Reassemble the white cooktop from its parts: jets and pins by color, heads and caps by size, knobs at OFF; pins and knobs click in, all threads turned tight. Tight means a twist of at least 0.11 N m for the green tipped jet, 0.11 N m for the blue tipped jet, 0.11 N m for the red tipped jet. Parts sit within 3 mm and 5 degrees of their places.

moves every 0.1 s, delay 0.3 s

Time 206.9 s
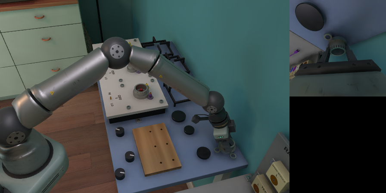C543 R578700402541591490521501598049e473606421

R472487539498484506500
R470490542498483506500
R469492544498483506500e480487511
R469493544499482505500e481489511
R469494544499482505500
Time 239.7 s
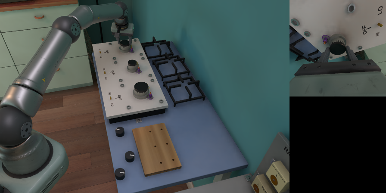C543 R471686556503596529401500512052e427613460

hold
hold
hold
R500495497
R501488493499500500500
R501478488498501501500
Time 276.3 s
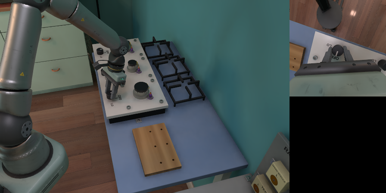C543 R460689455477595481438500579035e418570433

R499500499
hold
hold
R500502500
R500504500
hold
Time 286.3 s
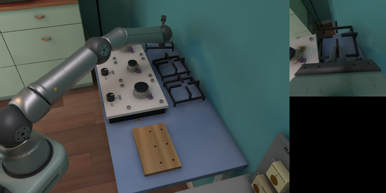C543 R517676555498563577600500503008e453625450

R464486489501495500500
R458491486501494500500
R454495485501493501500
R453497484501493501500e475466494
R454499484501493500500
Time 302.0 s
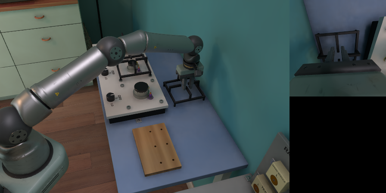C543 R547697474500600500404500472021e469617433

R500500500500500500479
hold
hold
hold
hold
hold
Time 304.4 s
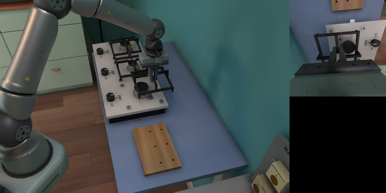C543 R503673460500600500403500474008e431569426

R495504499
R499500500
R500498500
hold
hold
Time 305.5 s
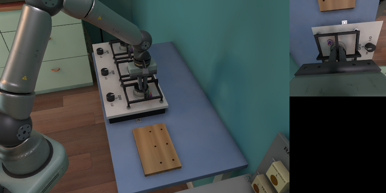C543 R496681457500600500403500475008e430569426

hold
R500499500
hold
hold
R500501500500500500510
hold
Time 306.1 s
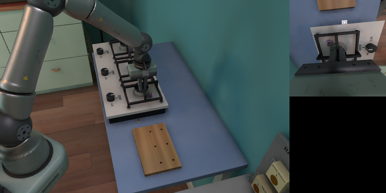C543 R496683457500600500403500475008e431569426

hold
hold
R499495500
R498487499
R494477498
R489468497
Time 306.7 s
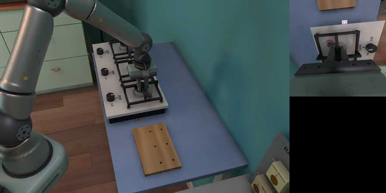C543 R496683457500600500403500475018e430569426

R484463496500500500540
R479463495500500500540
R478467494500500500540
R481473495500500500519
R485481496
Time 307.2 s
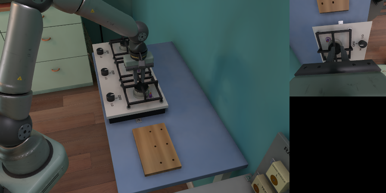C543 R490667456500600500403500475036e421560416

R490488497
R495494498
hold
hold
hold
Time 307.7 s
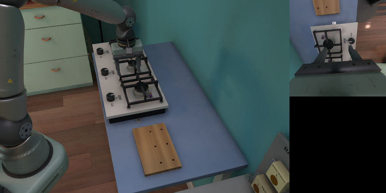C543 R481655453500600501403501475070e415555407

hold
hold
hold
hold
hold
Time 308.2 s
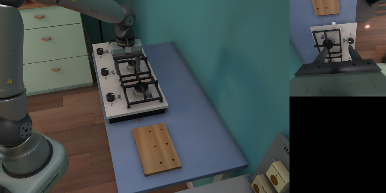C543 R481655453500600500403500475070e415555407

hold
hold
hold
hold
hold
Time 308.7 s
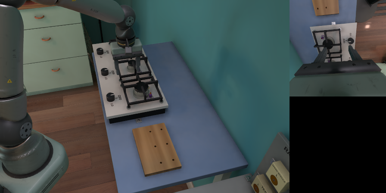C543 R481655453500600500403500475070e415555407

done
